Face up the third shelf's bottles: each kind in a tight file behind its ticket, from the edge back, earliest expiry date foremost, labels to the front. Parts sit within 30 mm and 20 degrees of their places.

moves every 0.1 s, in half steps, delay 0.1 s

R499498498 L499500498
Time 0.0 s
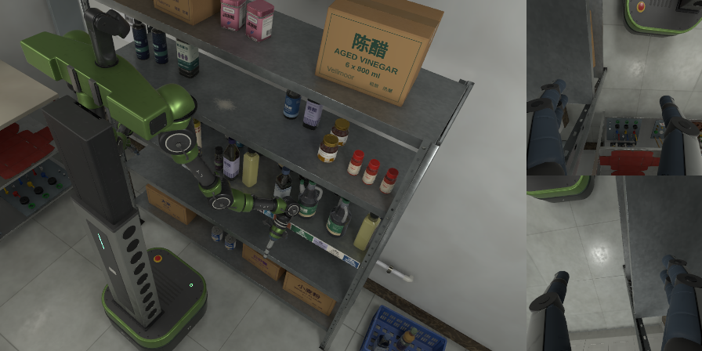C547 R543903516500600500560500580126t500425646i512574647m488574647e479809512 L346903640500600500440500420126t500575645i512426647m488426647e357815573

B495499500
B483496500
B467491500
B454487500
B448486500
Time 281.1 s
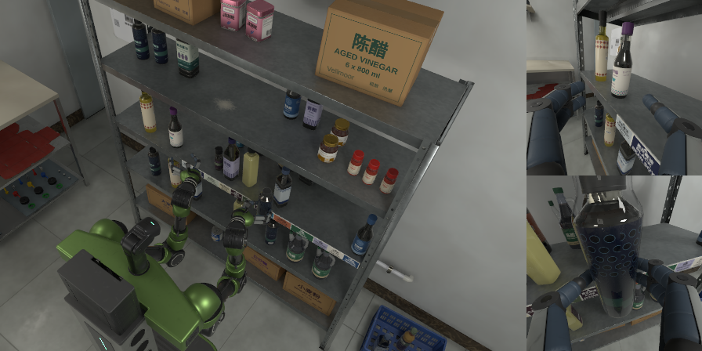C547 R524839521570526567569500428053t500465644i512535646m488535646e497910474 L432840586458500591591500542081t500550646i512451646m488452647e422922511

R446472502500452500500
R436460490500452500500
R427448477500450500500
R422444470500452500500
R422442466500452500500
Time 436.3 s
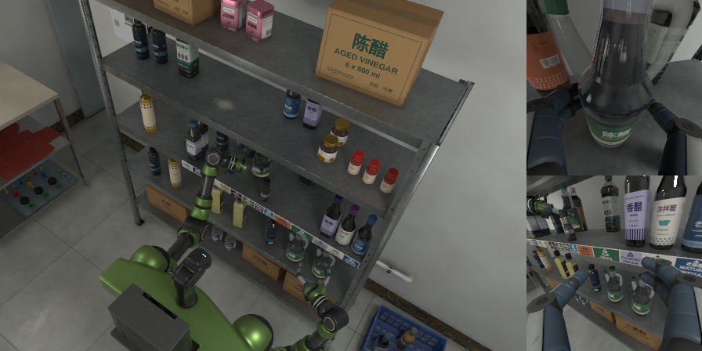C547 R576860465505509600600500495075t500453646i512545647m488545646e557932395 L520838585579534552555500417075t500546645i512455646m488454646e449889522

L382496421
L383496422
L383496422
L384494421
L389490418500502500500
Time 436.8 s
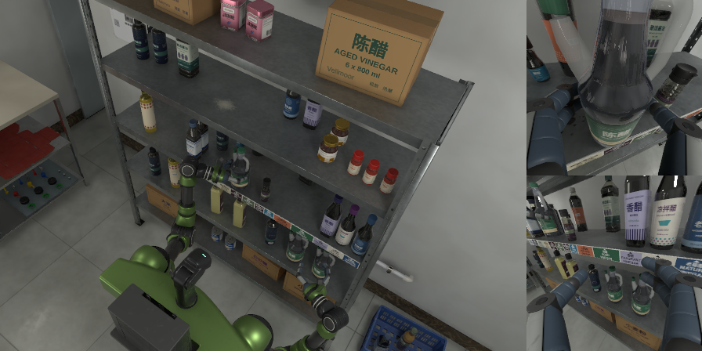C547 R576860465505509600600500495075t500453646i512545647m488545646e557932395 L495838569579533552555500417075t500546645i512455646m488454646e435899521

L409480412500506500500
L434466405500510500500
L466448395500516500500
L488432390500520500500
L503424382500522500500
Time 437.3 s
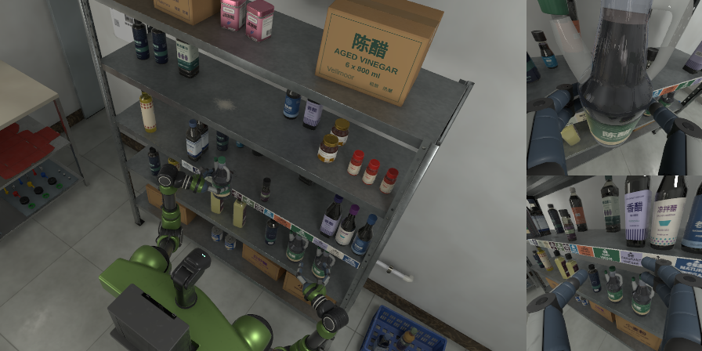C547 R576860465505509600600500495075t500453646i512545647m488545646e557932395 L477834550581533549551500414075t500546645i512455646m488454646e423900521

L507422382500522500500
L509420381499522498500
L509420381499524498500
L509420381499524498500
L509422381500524500500
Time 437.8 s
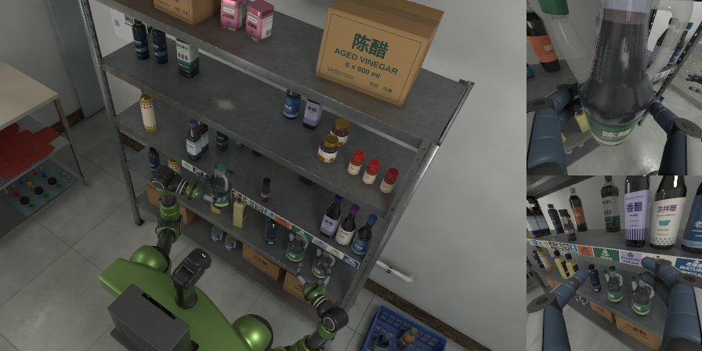C547 R576860465505509600600500495075t500453646i512545647m488545646e557932395 L479819525587534535537500407075t500546645i512455646m488454646e423886528

L509422381500522500500
L509422381500522500500
L509422381499522498500
L509422381499524498500
L509422381499524498500
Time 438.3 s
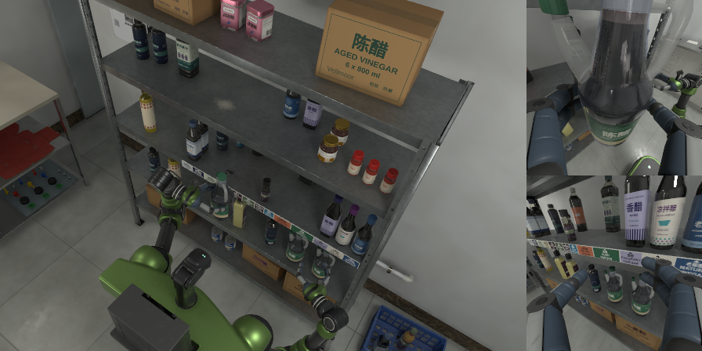C547 R576860465505509600600500495075t500453646i512545647m488545646e557932395 L481804500592534521522500402075t500546645i512455646m488454646e427865534

L510422382500524500500
L509422381502524499500
L507422382501522497500
L507424385501522497500
L508430393499520498500
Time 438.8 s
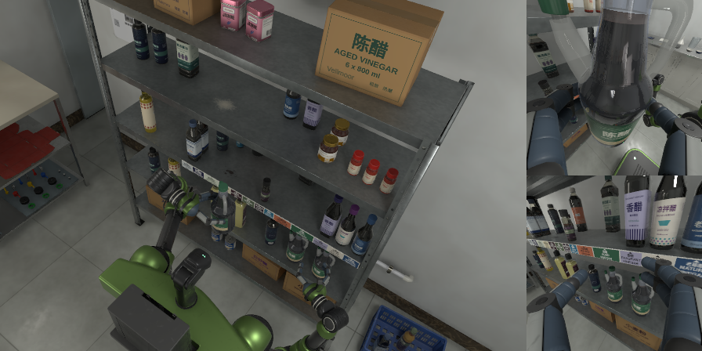C547 R576860465505509600600500495075t500453646i512545647m488545646e557932395 L484786472594534503503500400075t500546645i512455646m488454646e440837533

L507444413500518500500
L504458437500512500500
L499476467
L497488485
hold
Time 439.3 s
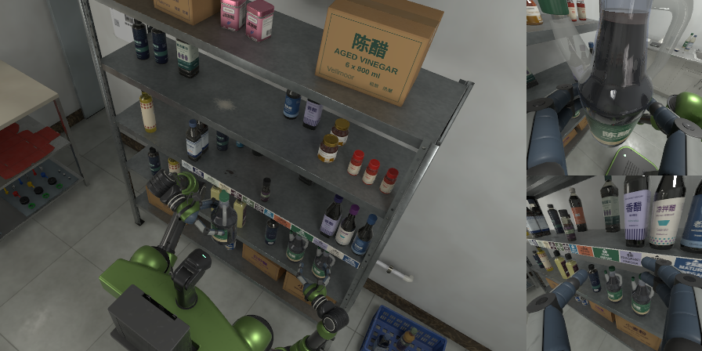C547 R577860465505509600600500495075t500453646i512545647m488545646e557932395 L485777457594534494494500400075t500546645i512455646m488454646e449826528

hold
hold
hold
hold
L497498499
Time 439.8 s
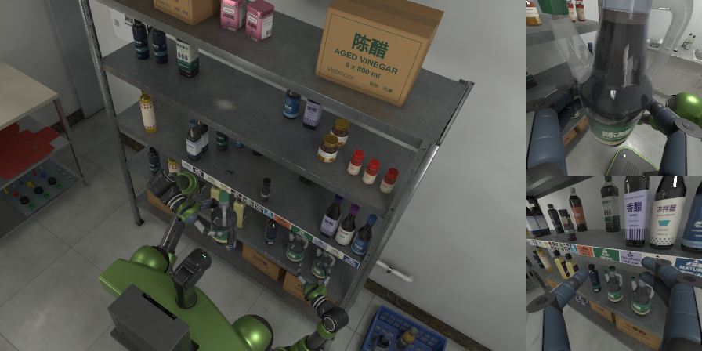C547 R577860465505509600600500495075t500453646i512545647m488545646e557932395 L485777457594534494493500400075t500546645i512455646m488454646e450826528

hold
L497498499
L497498499
hold
hold
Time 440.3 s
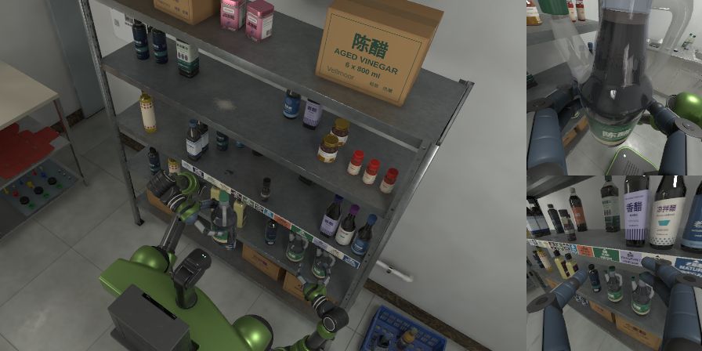C547 R577860465505509600600500495075t500453646i512545647m488545646e557932395 L485777457594534494493500400075t500546645i512455646m488454646e450826528

hold
L506502508499498498500
L519512521499494498500
L539528544500486500500
L556542561500480500500
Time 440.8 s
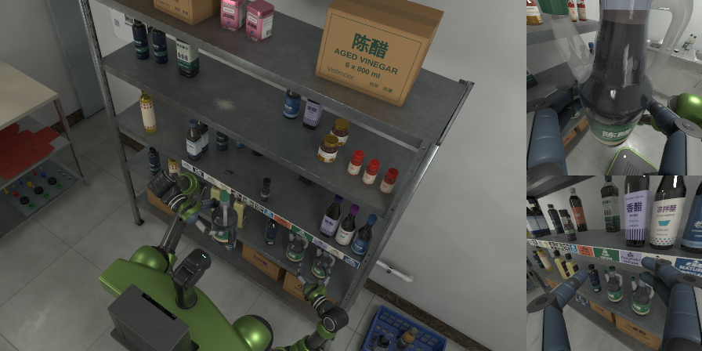C547 R576860465505509600600500495075t500453646i512545647m488545646e557932395 L486778459594534495494500400075t500546645i512455646m488454646e451828528

L569556574500474500500
L574566578500470500500
L574574578502466499500
L574580573502464499500
L571584573502466499500
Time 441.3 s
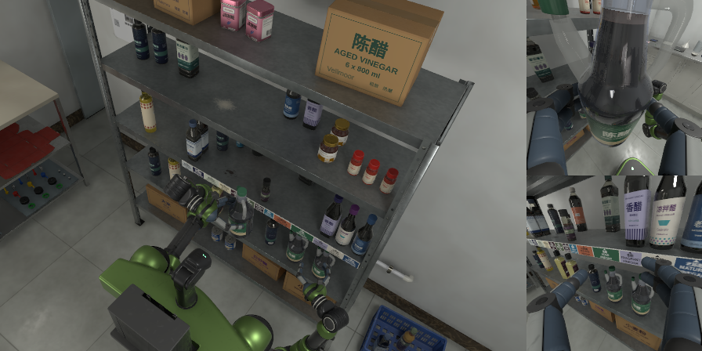C547 R577860465505509599600500495075t500453646i512545647m488545646e557932395 L501791474593534512513499401075t500546645i512455646m488454646e467846523

L570586571500468500500
L568588572500472500500
L565590572500474500500
L562592571500474500500
L561592570500474500500
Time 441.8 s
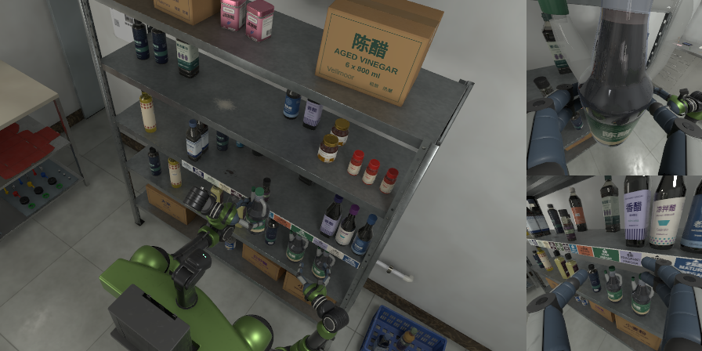C547 R577860465505509599600500495075t500453646i512545647m488545646e557932395 L517810491589534532534499406075t500546645i512455646m488454646e480872512

L563592566502472499500
L562594560503468501500
L562590550503462501500
L561580544502458499500
L564554541502456499500
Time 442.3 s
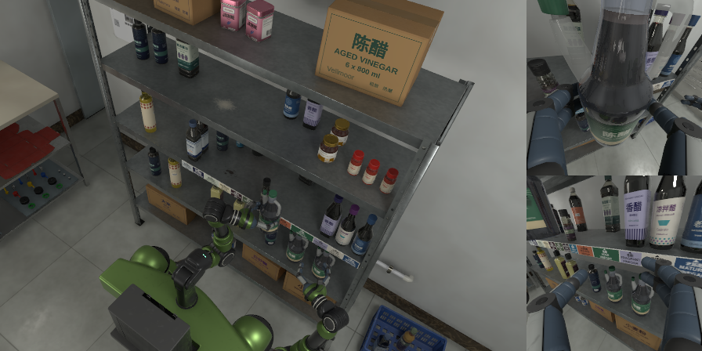C547 R577860465505509599600500495075t500453646i512545647m488545646e557932395 L532833507577534553556500417075t500546645i512455646m488454646e482901492

L566530545502460499500
L577506554502468499500
L588496563502480499500
L600490573
L606490578
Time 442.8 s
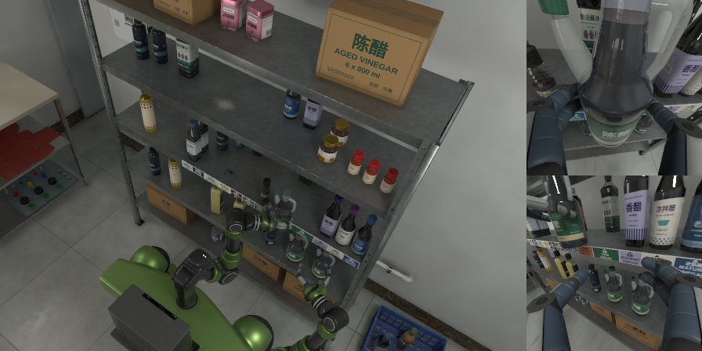C547 R577860465505509600600500495075t500453646i512545647m488545646e557932395 L547840517563535569574500433075t500546645i512455646m488454646e486905483

L608488582
L606488583502500496500
L606486583
L606488583
L608486582
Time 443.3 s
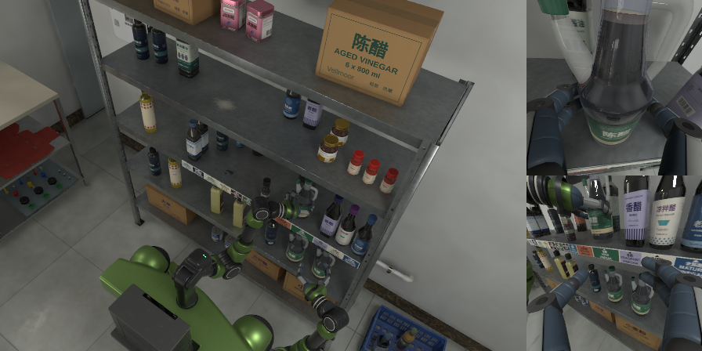C547 R577860465505509600600500495075t500453646i512545647m488545646e557932395 L570840535562535570575501434075t500546645i512455646m488454646e490897486

L604486579
L593484575
L580484569
L563484561
L550484553
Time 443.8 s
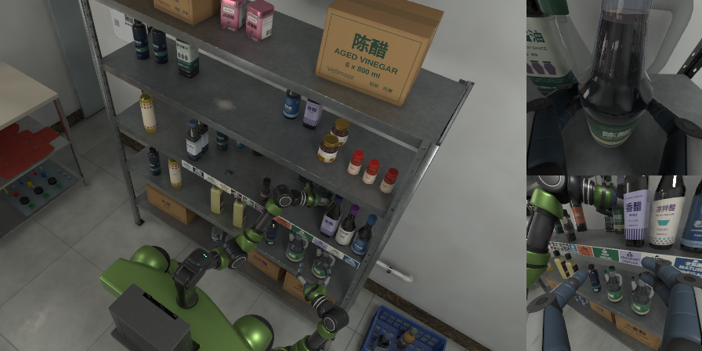C547 R577860465505509600600500495075t500453646i512545647m488545646e557932395 L593840552562535570575501434075t500546645i512455646m488454646e495883490

L540486548
L532488544
L526496535
L519502528
L511508517
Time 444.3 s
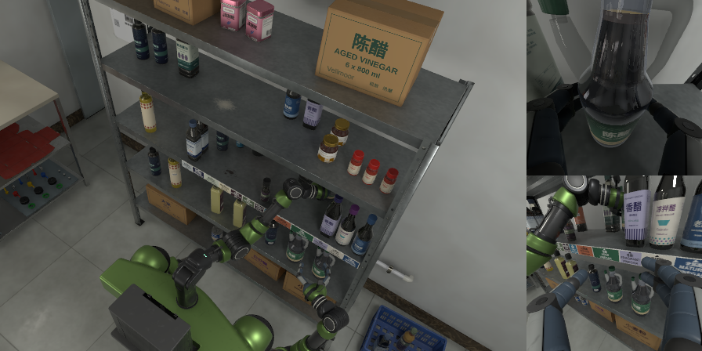C547 R577860465505509600600500495075t500453646i512545647m488545646e557932395 L603841562562535570575501434075t500546645i512455646m488454646e497871494

L504508509
L499504503
L496500501
hold
L494498499t500470496i500524497m500525497
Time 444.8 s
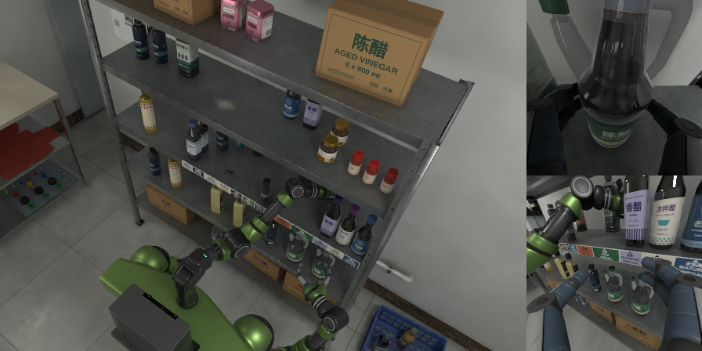C547 R577860465505509600600500495075t500453646i512545647m488545646e557932395 L605844565562534571575500434075t500546645i512455646m488454646e497870494

Lt500490500i500508500m500509500
Lt500501500i500499500m500499500
Lt500501500i500498500m500498500
Lt500502500i500497500m500497500
Lt500502500i500496500m500496500
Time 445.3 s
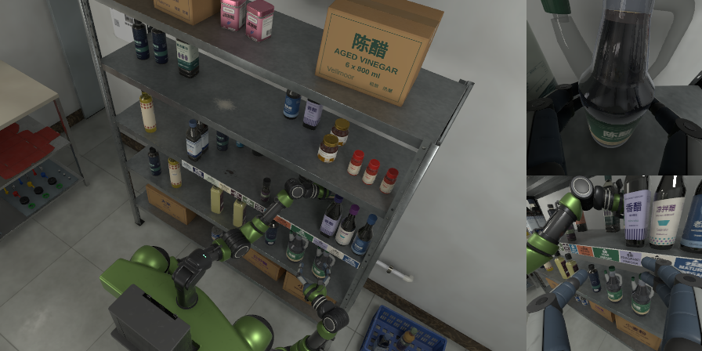C547 R577860465505509600600500495075t500453646i512545647m488545646e557932395 L605844565562534571575500434081t500550645i512453647m488452646e497870494

Lt500510500i500488500m500488500
L497500499t500514500i500488500m500488500
Lt500511500i500491500m500492500
Lt500504500
Lt500499500
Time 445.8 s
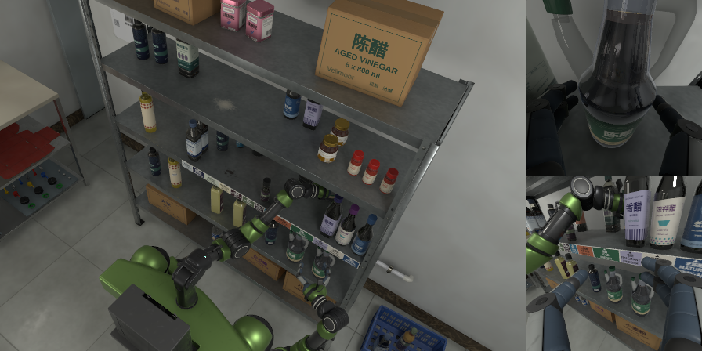C547 R577860465505509600600500495075t500453646i512545647m488545646e557932395 L605844565562534571575500434106t500563645i512440647m488440647e497870494

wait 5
L494496499
hold
hold
hold
L490498492
L482498483
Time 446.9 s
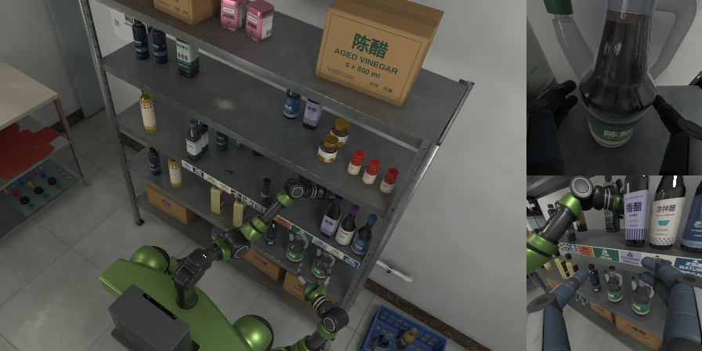C547 R577860465505509600600500495075t500453646i512545647m488545646e557932395 L605844565562534571575500434105t500562645i512440647m488440647e497871494

L468498466
L456496452
L443498440
L433498432
L418498428
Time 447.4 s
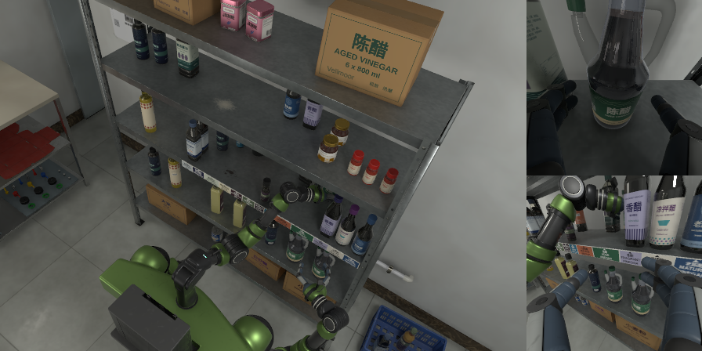C547 R577860465505509600600500495075t500453646i512545647m488545646e557932395 L598844558563534570575500434105t500562645i512440647m488440647e495880492

L405498424
L393498420
L387498417498498501500
L385498416
L385498416
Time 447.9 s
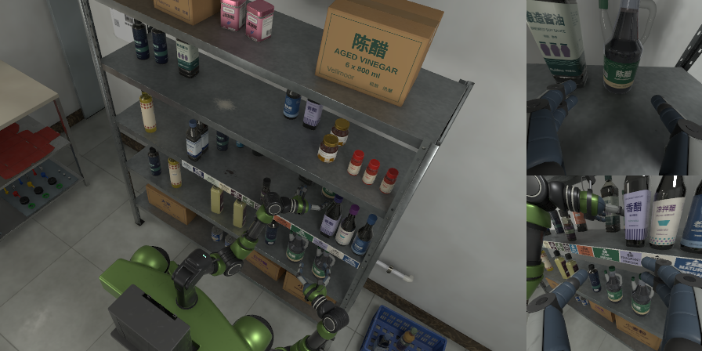C547 R577860465505509600600500495075t500453646i512545647m488545646e557932395 L579844541563533570575500434105t500562645i512440647m488440647e490896487

L385500416
L385498418
L384496428
L383492448500498500500
L382484483502498499500
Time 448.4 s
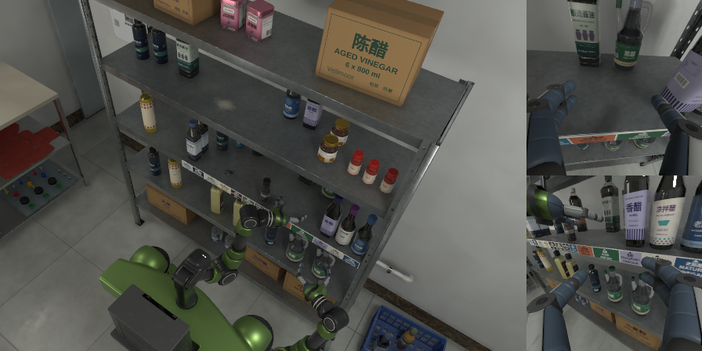C547 R577860465505509600600500495075t500453646i512545647m488545646e557932395 L555843524562534571575500434105t500562645i512440647m488440647e485907482

L381478517503498498500t500499501i500501500
L379470545503496498500
L379468560503496498500t500499500
L379466567503496498500
L380466569505496497500
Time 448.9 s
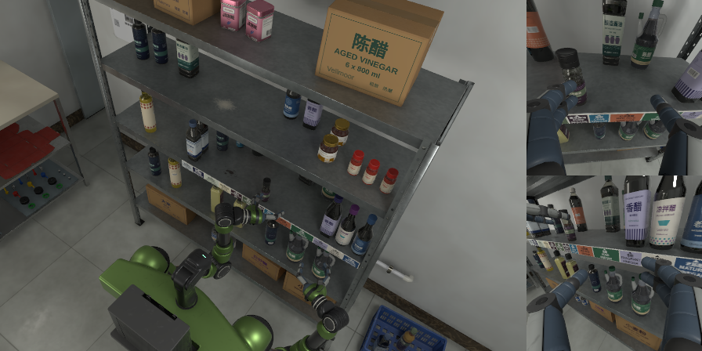C547 R577860465505509600600500495075t500453646i512545647m488545646e557932395 L530839527561531573576500435104t500561646i512440647m488440647e476907492

L380464569505496497500
L380464569504496495500
L380466569504496495500
L380466569505496497500
L380466566505496497500
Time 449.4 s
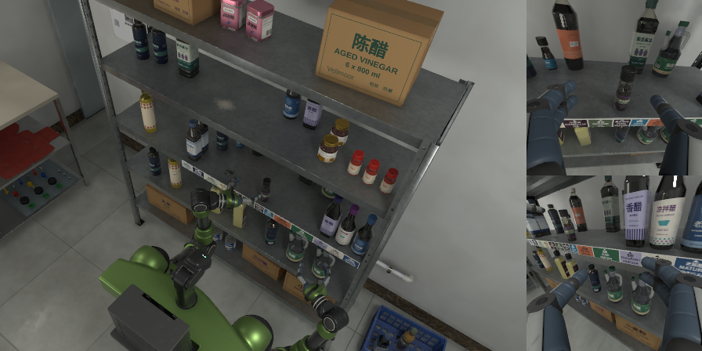C547 R577860465505509600600500495075t500453646i512545647m488545646e557932395 L505832542560527575578500437104t500561645i512440647m488440647e457903511

L380466566505496497500
L382466568505496497500
L388468570505496497500
L413470575505496497500
L448476581
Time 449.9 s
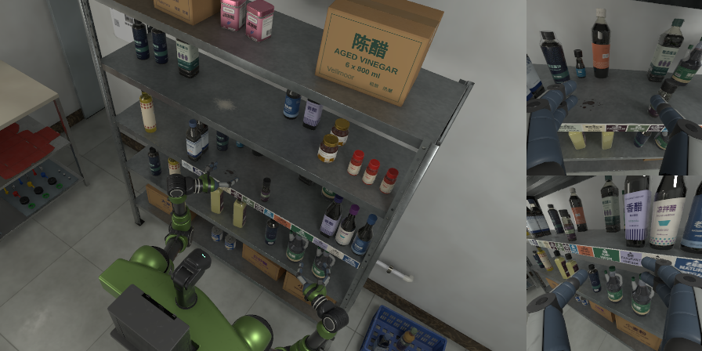C547 R576860465505509600600500495075t500453646i512545647m488545646e557932395 L478824558559523578580500440104t500561645i512440647m488440647e429897523

L499484592
L539492601502498499500
L569496606
L580500608
L583498608
